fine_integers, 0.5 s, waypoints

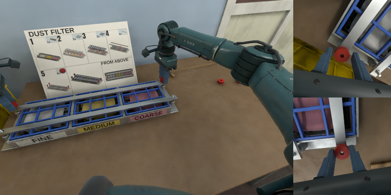R 603 -259 74, 0 -1 -100, 100 10 -1, 30. L 617 350 76, 0 -1 -100, -95 -32 0, 42. Base. Head -17 43. Camera 109 -24 457, 70 -22 -68, -29 -96 0
60320,-25909,7351,21101,23274,-115,2986,61662,35045,7587,25446,-18311,32,4183,0,0,0,-2994,7493

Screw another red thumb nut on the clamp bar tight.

60389,-25841,7288,21145,23280,-152,1489,61687,35091,7606,31234,-2292,-16,4183,-3,-20,-1,-2994,7493
